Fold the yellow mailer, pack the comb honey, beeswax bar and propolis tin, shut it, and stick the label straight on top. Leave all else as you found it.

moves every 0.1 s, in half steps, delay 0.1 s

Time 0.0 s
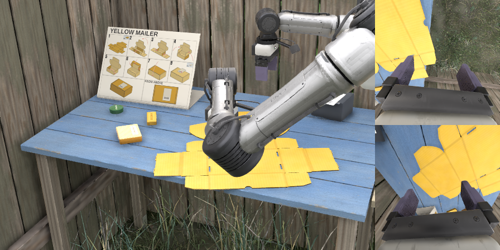C526 R563662673500600500458500409094e644623666 L520675577500600500458500409094e521633495

hold
R500494500 L500494500
R500480500e500482500 L500480500e500482500
R499464502e500464500 L500464500e500464500
R499454502e500454500 L499456502e500456500
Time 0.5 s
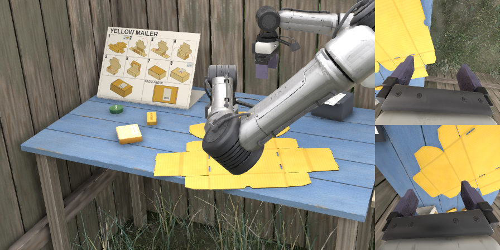C526 R562658673500600500458500409094e644619666 L520670577500600500458500409094e520629495

R500458500e500458500 L500458500e500458500
R500466500e501462498 L500466500e502460501
R500482500e501476498 L500480500e503476500
Le500492500
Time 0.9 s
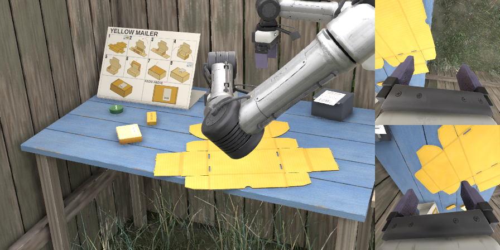C526 R562651673500600500458500409094e644612666 L520663577500600500458500409094e521622495

hold
hold
L500500500
R500500500500500500484 L501500498500500500486
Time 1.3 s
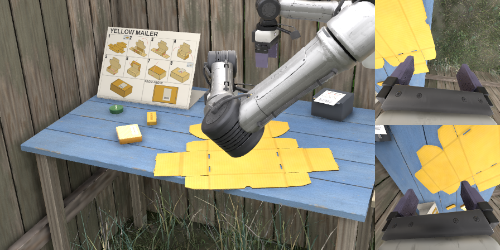C526 R562651673500600500458500409094e644611666 L520663577500600500458500409094e521621495

R497518465500494500500 L514508468500494500500
R489542419500486500469 L532518424500488500473
R486560386500482500500 L544526393500484500500
R485562381500480500460 L545528388500482500460
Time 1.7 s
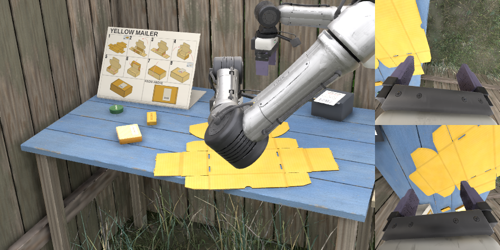C526 R561657662500600500464500407087e643614664 L525666566500600500463500407089e522624488

R486558386500480500464 L544528395500482500500
R485558388500480500460 L543530397500484500464
R484560385500480500467 L544532395498484499500
R484560385500480500460 L544536395498482499469e536492399
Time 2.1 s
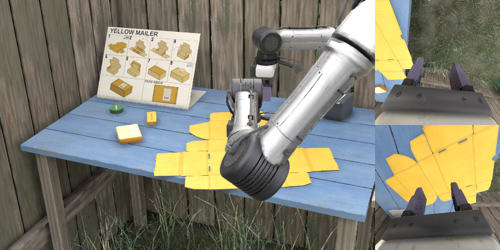C526 R557670637500600501478501402051e638625655 L534672543500600500475500403053e528628464

R486560386500480500500 L545538398500482500500
R486560386498480499462 L543538397500484500474
R486560386498480499500 L543540397500484500500
R483556389499482502500 L542542399500484500479
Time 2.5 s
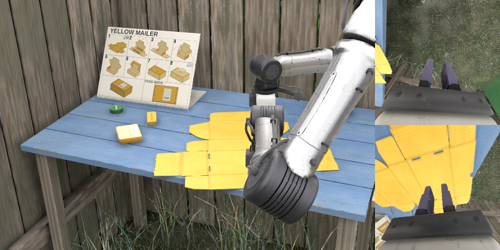C526 R554683612501600500493500400015e631634643 L543680521500600500488500401017e537625442

R489540422499486502500 L545542398500484500500
R497516468500494500500 L543542400498484499500
L531530433500488500500
R499498504 L512512474500496500500
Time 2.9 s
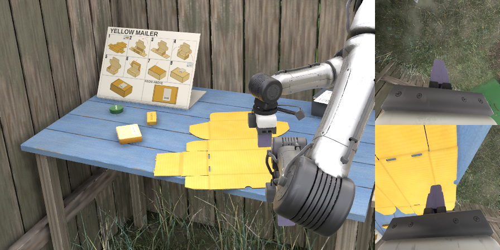C526 R551690599500600500501500400000e626640633 L552689499500600500500500400000e546618423

hold
hold
L500500500
B503500499
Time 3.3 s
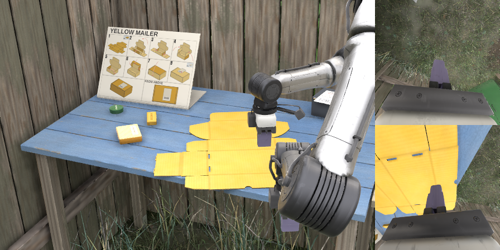C526 R551690599500600500501500400000e626640633 L553690497500600500501500400000e548616421

B510500498
B519500496
B528500494
B537500492
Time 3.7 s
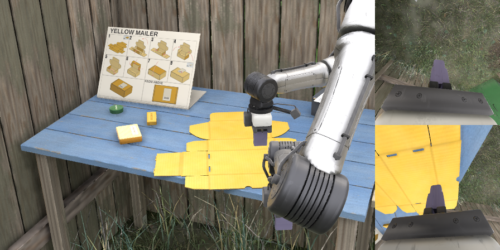C526 R546690603500600500500500400000e620640636 L546690501500600500500500400000e540616425

B545500491
B551501490
B557502488
B561502487
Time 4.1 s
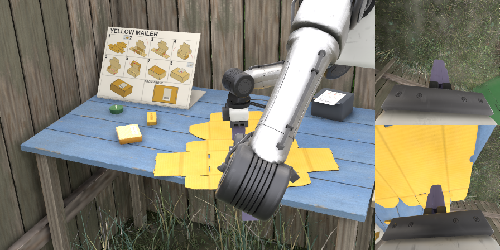C526 R531690612500600500497500400000e609640642 L528690511500600500497500400000e524616433

B565502486
B568503486
B570504486
B570505486
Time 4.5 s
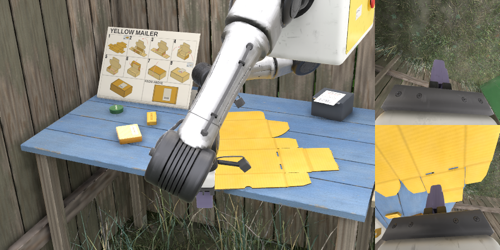C526 R508690627500600500493500400000e587640654 L501690526500600500493500400000e494616448

B568506486
B566506486
B562506487
B558507488
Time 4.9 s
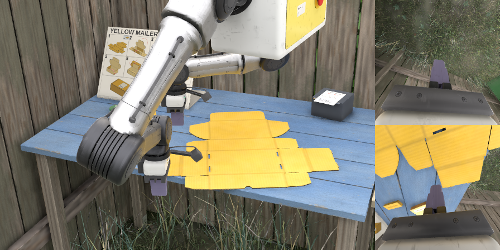C526 R484690643500600500489500401000e565640666 L473690542500600500489500401000e462616464

B552507489
B545506490
B538505492
B530505493
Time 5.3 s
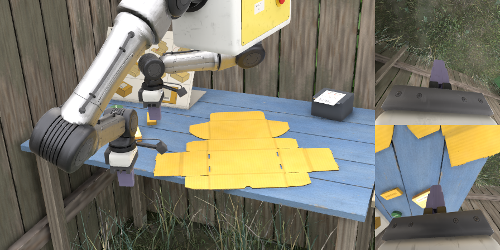C526 R466689654500600500486500401000e547640675 L452690554500600500486500401000e438616477

B522504495
B513502497
hold
B500500496
